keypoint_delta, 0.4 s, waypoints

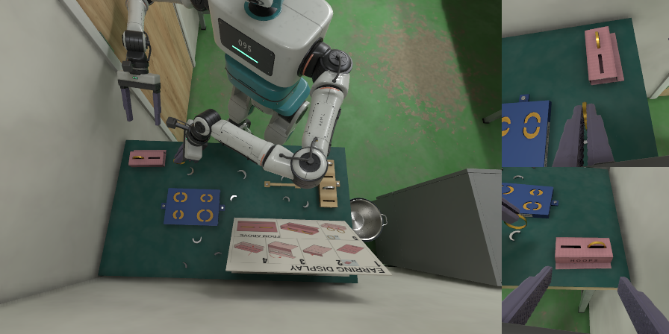R -388 776 423, -11 72 -69, -99 0 15, 96. L -251 794 276, -54 83 -13, -7 10 99, 6. Base. Camera 892, 2 96 29, 100 -2 0

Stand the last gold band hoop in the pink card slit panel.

R500500500500500500500500500 L458516513476482521473488532 B500500500
